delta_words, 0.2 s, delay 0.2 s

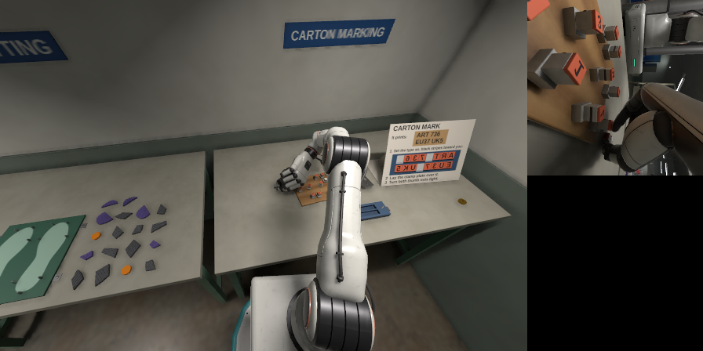R 82 704 582, -77 64 2, -8 -6 -100, 12, tips 21 43 176, 21 91 178, 9 62 105, -14 57 93, -30 55 84. Base. Camera 729, 0 74 67, 100 0 0

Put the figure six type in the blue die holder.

R down 4 away 1 tipaway 0 close 6t500504500i500495500m500500499r500500499l500500499
